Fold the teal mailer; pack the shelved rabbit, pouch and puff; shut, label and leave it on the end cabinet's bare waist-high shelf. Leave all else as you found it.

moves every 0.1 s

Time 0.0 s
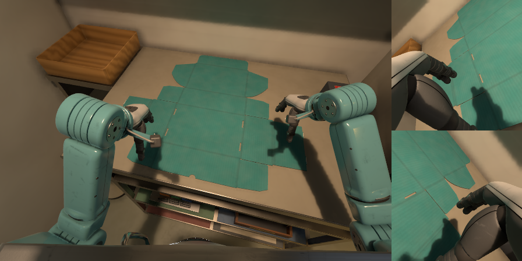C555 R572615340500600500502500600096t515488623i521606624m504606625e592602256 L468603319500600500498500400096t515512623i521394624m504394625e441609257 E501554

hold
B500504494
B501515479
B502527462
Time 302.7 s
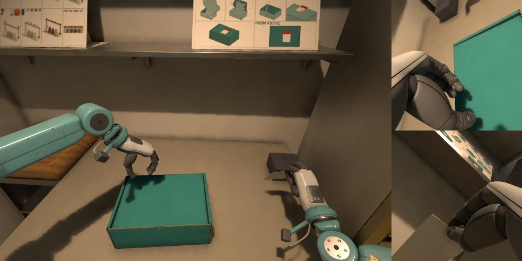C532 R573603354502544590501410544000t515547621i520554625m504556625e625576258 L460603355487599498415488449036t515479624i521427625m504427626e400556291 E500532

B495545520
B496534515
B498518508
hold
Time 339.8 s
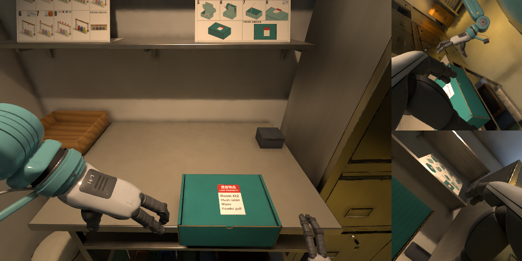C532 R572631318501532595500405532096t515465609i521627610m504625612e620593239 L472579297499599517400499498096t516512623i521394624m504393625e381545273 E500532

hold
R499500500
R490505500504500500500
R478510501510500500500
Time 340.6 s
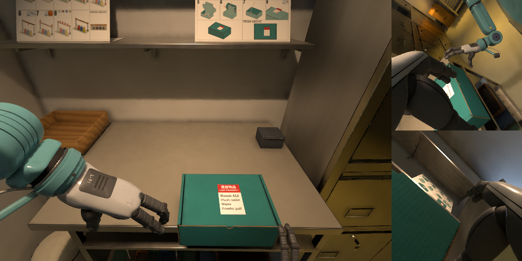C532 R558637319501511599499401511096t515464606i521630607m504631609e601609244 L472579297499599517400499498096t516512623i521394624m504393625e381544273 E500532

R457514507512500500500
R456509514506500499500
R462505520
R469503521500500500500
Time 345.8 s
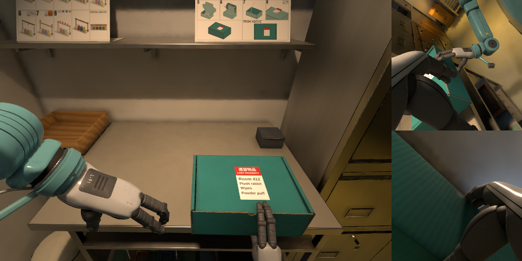C532 R544614323501490600499400490096t515489622i521612619m504604625e598608250 L472579297499599517400499498096t516512623i521394624m504393625e381544273 E500532

R529477476
R532480474
R532482473e532477486
R529483475502500500500
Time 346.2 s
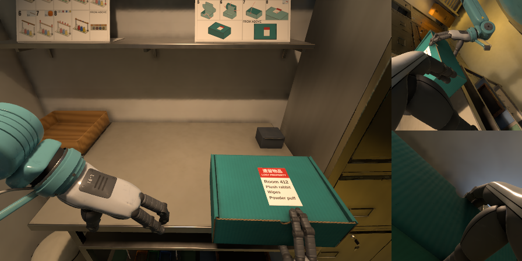C532 R557605312501490599499401490096t515489622i521612619m504604625e613600243 L472579297499599517400499498096t516512623i521394624m504393625e380544273 E500532

R523487481
R515491488
R507495494
Ri500490504m501492502
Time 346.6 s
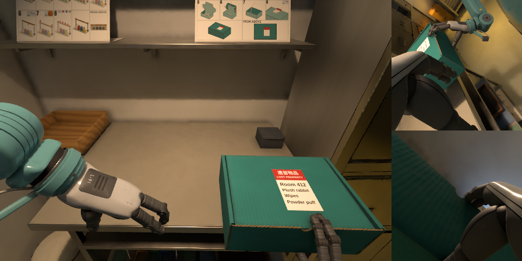C532 R562602307501489599499401489096t515489622i521612619m504604625e619594240 L472579297499599517400499498096t516512623i521394624m504393625e380544273 E500532

hold
hold
hold
E499500
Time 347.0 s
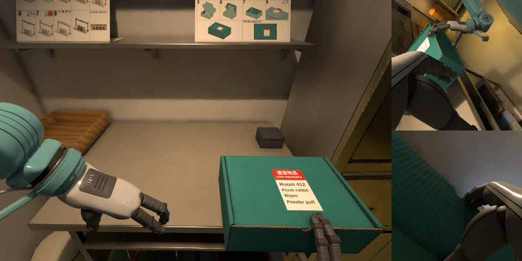C532 R562602307501489599499401489096t515489622i521612619m504604626e619594240 L472579297499599517400499498096t516512623i521394624m504393625e380544273 E500532

R500500500 E486499
E458496
E426493
E401491
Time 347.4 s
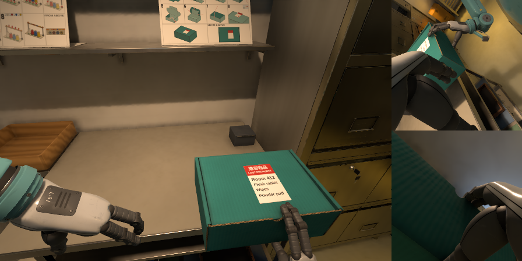C531 R545603318481489597501401489096t515489622i521612619m504604626e614594263 L458579290495599516402499478096t516512623i521394624m504393625e374545248 E488530

E394491
E407493
R500499500501500501500 E438495
hold
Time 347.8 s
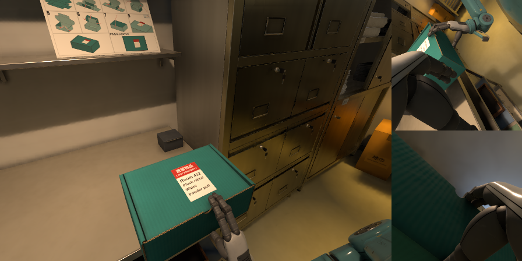C529 R509603327446488584506401490096t515489622i521612619m504604626e593595302 L439580269490599513417499444096t516512623i521394624m504393625e375546199 E467529

hold
hold
hold
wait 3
B500498500
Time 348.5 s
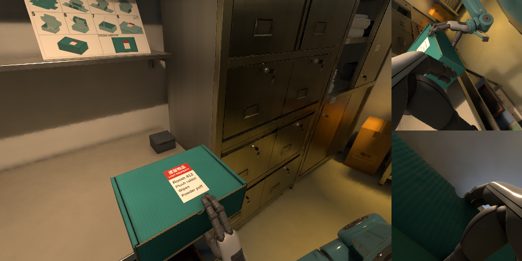C529 R507603327444488582506401490096t515489622i521612619m504604626e592595304 L438580268489599513419499442096t516512623i521394624m504393625e376546196 E466529

B500495500
B500490500
B500486500
B500481500
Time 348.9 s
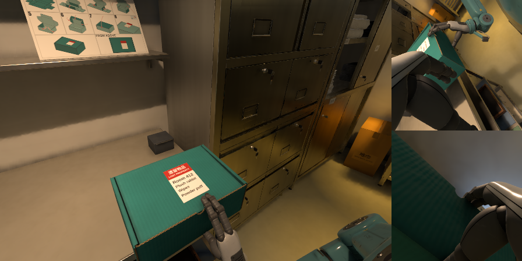C529 R507603327444488582506401490096t515489622i521612619m504604626e592595304 L438580268490599513419499442096t516512623i521394624m504393625e376546196 E466529

B500477500
B500473500
B500469500
B500465500
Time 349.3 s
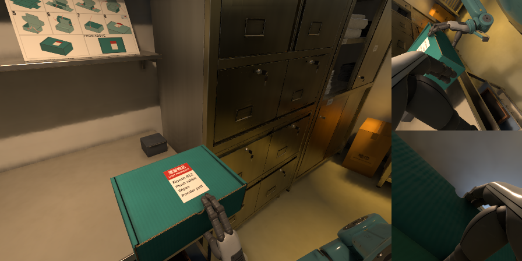C529 R507603327444488582506401490096t515489622i521612619m504604626e592595304 L438580268490599513419499442096t516512623i521394624m504393625e376546196 E466529

B500461500
Rt500518503i500491503m499491501 B499458500
B499455500
B500451500
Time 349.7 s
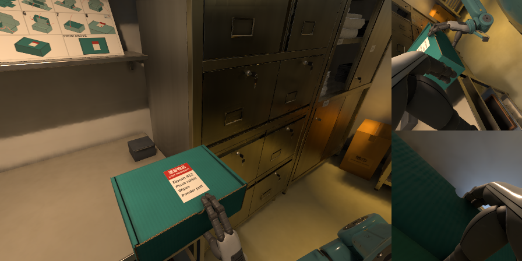C529 R507603327444488582506401490096t515489622i521612619m504604626e592595304 L438580268490599513419499442096t516512623i521394624m504393625e376546196 E466529

B500447500
B500444500
B500442499
B500440499
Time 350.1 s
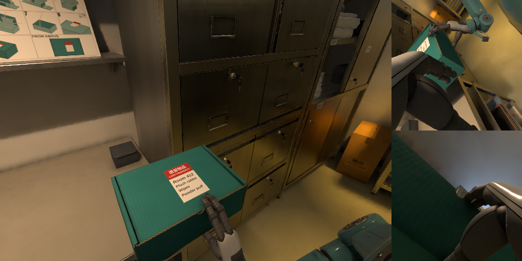C529 R507603327444488582506401490096t515489622i521612619m504604626e592595304 L438580268490599513419499442096t516512623i521394624m504393625e376546196 E466529

R500500500 B499437500
B499435500
B500433500
B500431500
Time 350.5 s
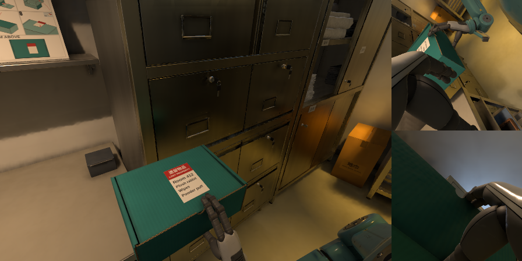C529 R507603328444488582506401490096t515489622i521612619m504604626e591595304 L438580268489599513419499442096t516512623i521394624m504393625e376546196 E466529

B500429500
B500428500
B499428500
B499427500
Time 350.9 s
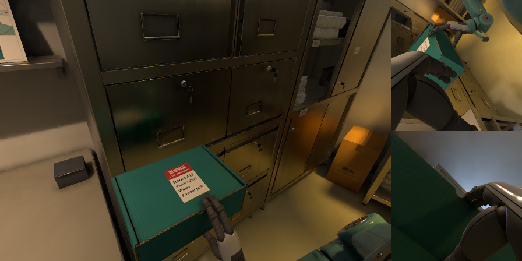C529 R507603327444488582506401490096t515489622i521612619m504604626e591595304 L438580268489599513419499442096t516512623i521394624m504393625e376546196 E466529

B500427500
B500427500
L500500501 B500427499
B500427499
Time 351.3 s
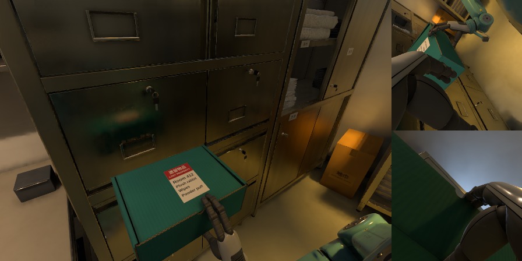C529 R507603327444488582506401490096t515489622i521612619m504604626e592595304 L438580268490599513419499442096t516512623i521394624m504393625e376546196 E466529

B499427500
B499428500
B500430500
B500431500
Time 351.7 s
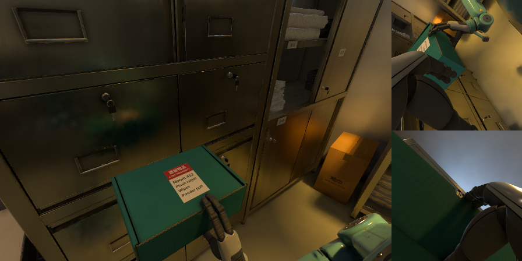C529 R507603327444488582506401490096t515489622i521612619m504604626e591595304 L438580268489599513419499442096t516512623i521394624m504393625e376546196 E466529

B500433500
B500435500
B499437500
B499439500
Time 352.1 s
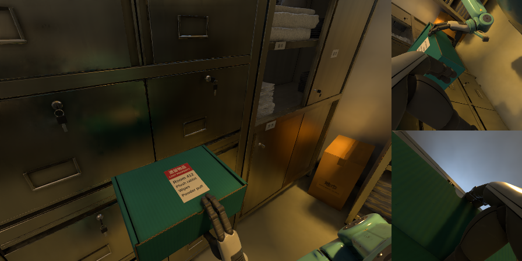C529 R507603327444488582506401490096t515489622i521612619m504604626e591595304 L438580268489599513419499442096t516512623i521394624m504393625e376546196 E466529

Ri499492503m501491501 B500442500
B500444500
B500447500
B500451500
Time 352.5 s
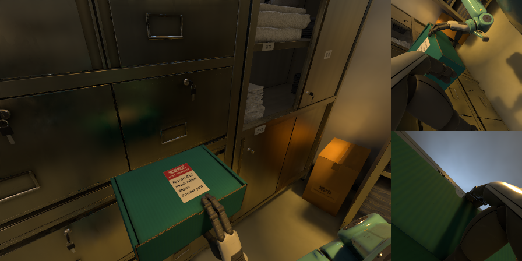C529 R507603327444488582506401490096t515489622i521612619m504604626e591595304 L438580268489599513419499442096t516512623i521394624m504393625e376546196 E466529

B500454500
B500458500
B499462499
B499465499
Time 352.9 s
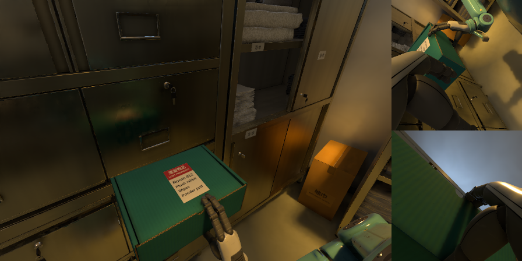C529 R507603327444488582506401490096t515489622i521612619m504604626e591595304 L438580268489599513419499442096t516512623i521394624m504393625e376546196 E466529

B500469500
B500473500
B500477500
B500481500
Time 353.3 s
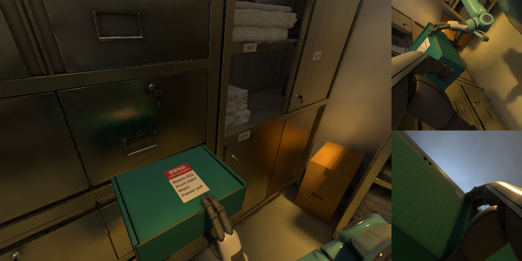C529 R507603327444488582506401490096t515489622i521612619m504604626e592595304 L438580268489599513419499442096t516512623i521394624m504393625e377546197 E466529

B500486500
B500490500
B500495500
B500497500
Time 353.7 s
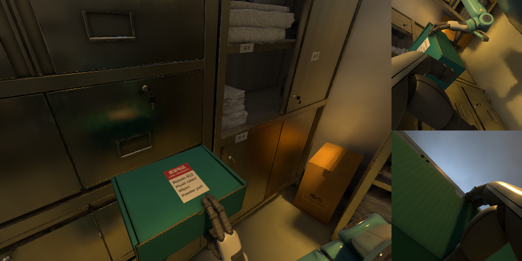C529 R507603327444488582506401490096t515489622i521612619m504604626e591595304 L438580268489599513419499442096t516512623i521394624m504393625e376546196 E466529

B501496497
B502490492
B503484487
B505478483
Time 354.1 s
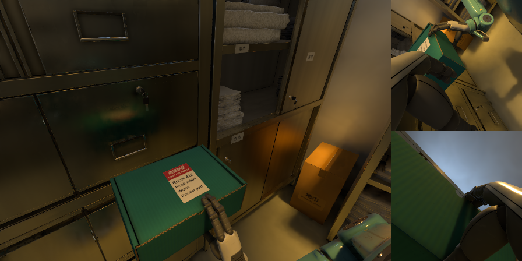C529 R507603327444488582506401490096t515489622i521612619m504604626e592595304 L438580268490599513419499442096t516512623i521394624m504393625e376546197 E466529

B506472479
B507466475
B507461471
B508457468
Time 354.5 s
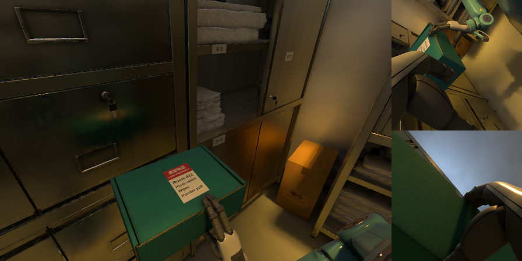C529 R507603327444488582506401490096t515489622i521612619m504604626e592595304 L438580268490599513419499442096t516512623i521394624m504393625e376546197 E466529

B509453464
B509448461
B510444458
B511441455
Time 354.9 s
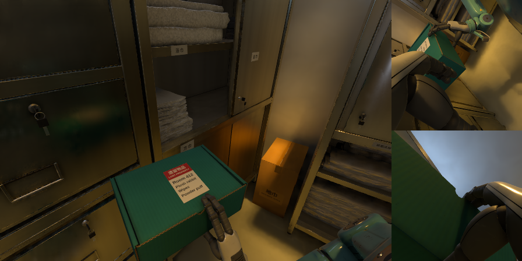C529 R507603327444488582506401490096t515489622i521612619m504604626e592595304 L438580268490599513419499442096t516512623i521394624m504393625e376546197 E466529

B511438452
B511435451
B511433450
B511431448
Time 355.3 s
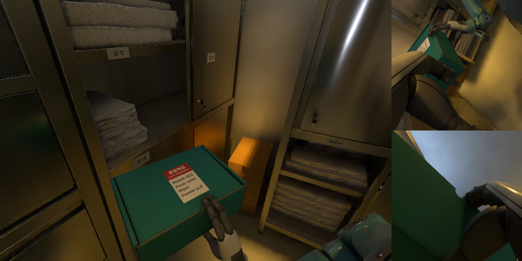C529 R507603327444488582506401490096t515489622i521612619m504604626e592595304 L438580268490599513419499442096t516512623i521394624m504393625e376546196 E466529

B512430447
B512430446
B512430446
B512430447
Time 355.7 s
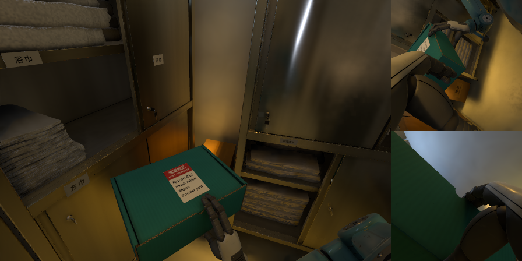C529 R507603327444489582506401490096t515489622i521612619m504604626e592595304 L438580268490599513419499442096t516512623i521394624m504393625e376546196 E466529

B511430448
Ri500493503m500490502 B511432448
B511434450
B511436452
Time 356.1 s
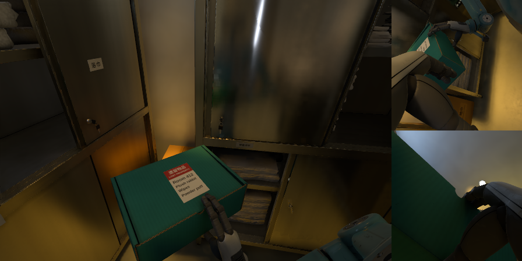C529 R507603327444488582506401490096t515489622i521613619m504604626e596595305 L438580268489599513419499442096t516512623i521394624m504393625e378546201 E466529

B511439454
B511442456
B510446458
B509450461
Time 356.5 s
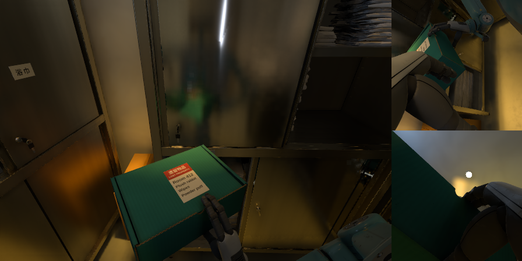C529 R507603327444488582506401490096t515489622i521613619m504604626e595595305 L438580268489599513419499442096t516512623i521394624m504393625e378546200 E466529

B508454465
B508459469
B507464473
B506469477
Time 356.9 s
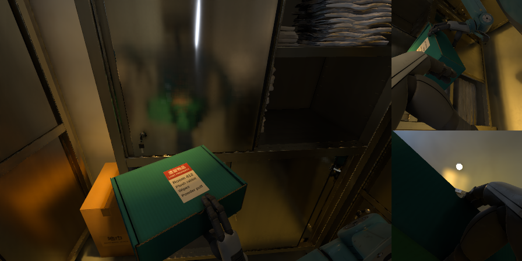C529 R507603327444488582506401490096t515489622i521613619m504604626e591595304 L438580268489599513419499442096t516512623i521394624m504393625e376546196 E466529

B505475481
B504480485
B503486489
B502492494
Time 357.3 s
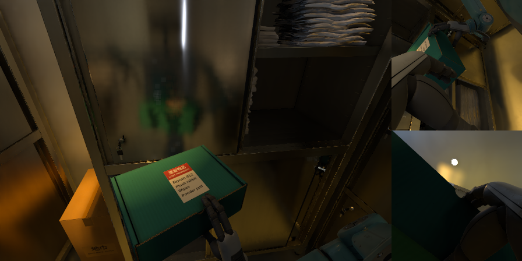C529 R507603327444488582506401490096t515489622i521613619m504604626e592595304 L438580268489599513419499442096t516512623i521394624m504393625e376546197 E466529

hold
hold
hold
hold
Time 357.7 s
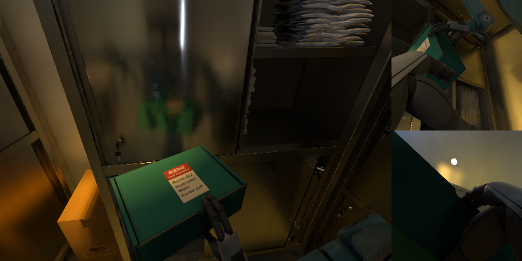C529 R507603327444488582506401490096t515489622i521613619m504604626e592595304 L438580268489599513419499442096t516512623i521394624m504393625e376546197 E466529

hold
hold
hold
B500499499
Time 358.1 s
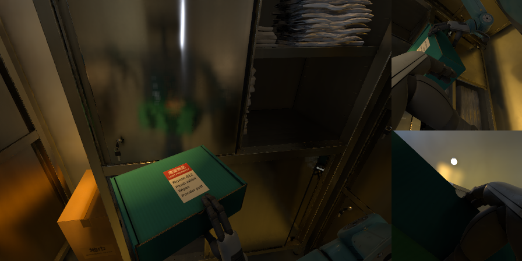C529 R507603327444488582506401490096t515489622i521613619m504604626e592595304 L438580268489599513419499442096t516512623i521394624m504393625e376546196 E466529

B502493494
B504483486
B506472478
B508462470
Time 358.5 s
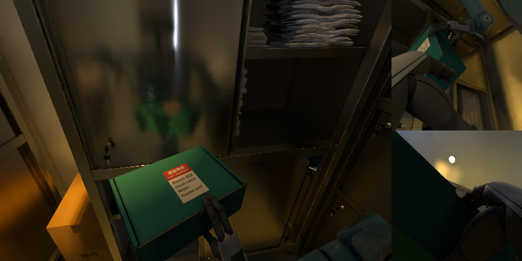C529 R507603328444488582506401490096t516489622i521613619m504604626e594595305 L438580268490599513419499442096t516512623i521394624m504393625e378546200 E466529

B510454463
B511447457
B511441453
B512438450
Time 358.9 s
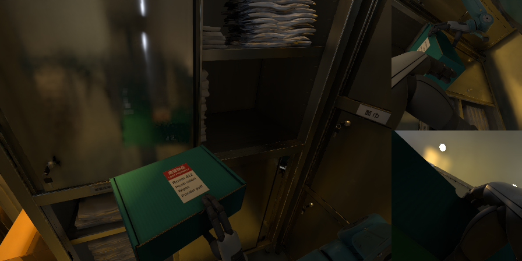C529 R507603327444488582506401490096t515489622i521613619m504604626e592595304 L438580268490599513419499442096t516512623i521394624m504393625e377546197 E466529

B512436449
B512437449
B512439450
B511442453
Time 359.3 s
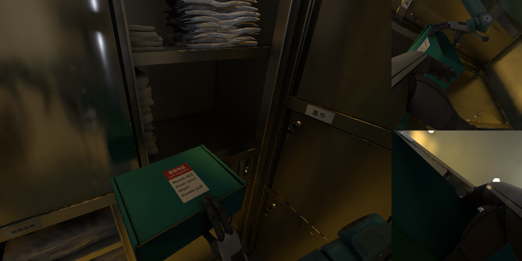C529 R507603327444488582506401490096t515489622i521613619m504604626e592595304 L438580268490599513419499442096t516512623i521394624m504393625e376546196 E466529

B510448458
B509455464
B508464471
B506473478
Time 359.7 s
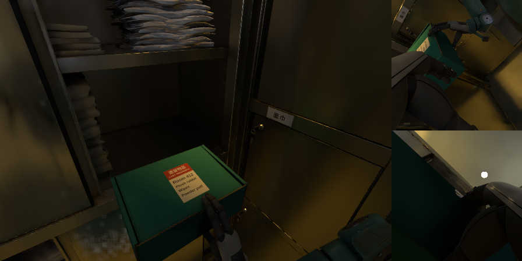C529 R507604327444488582506401490096t515489622i521613619m504604626e591595304 L438580268489599513419499442096t516512623i521394624m504393625e376546196 E466529

B504483486
hold
hold
hold
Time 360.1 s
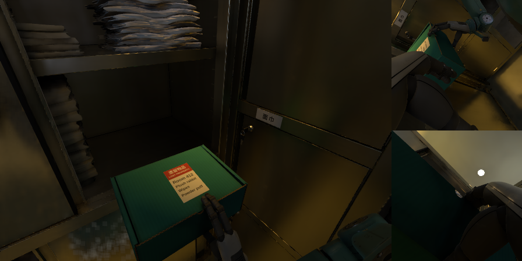C529 R507603327444488582506401490096t515489622i521613619m504604626e591595304 L438580268489599513419499442096t516512623i521394624m504393625e376546196 E466529

hold
hold
hold
hold
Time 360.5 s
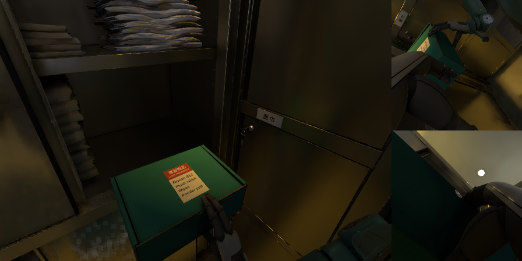C529 R507603327444488582506401490096t515489622i521613619m504604626e591595304 L438580268489599513419499442096t516512623i521394624m504393625e376546196 E466529

hold
Rt498517503
hold
hold
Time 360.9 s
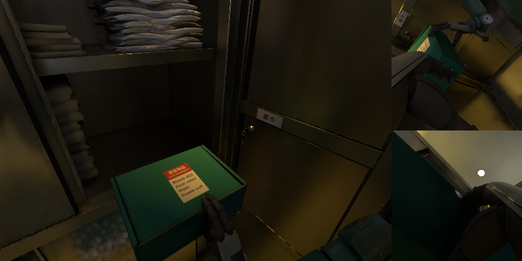C529 R507603327444488582506401490096t515488622i521613619m504604626e591595304 L438580268489599513419499442096t516512623i521394624m504393625e376546196 E466529

hold
hold
R496500510
R492500521
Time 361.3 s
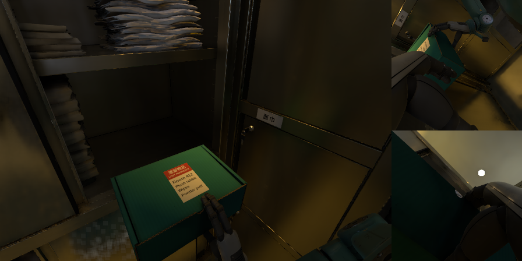C529 R506604329444488582506401490096t514488622i521613619m504604626e591595304 L438580268489599513419499442096t516512623i521394624m504393625e376546197 E466529

R487500534501500500500
R484500543
R482500548501500499500t500518503i500494502m500490501
R482501548
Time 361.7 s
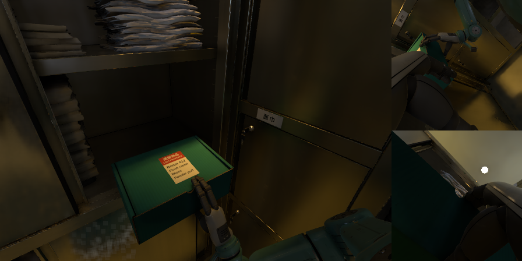C529 R500604346444488582505401489096t515488622i521613619m504604626e586595309 L438580268489599513419499442096t516512623i521394624m504393625e376546196 E466529

R482501547
R482500547501500500500
R482500547501500499500
R482501545
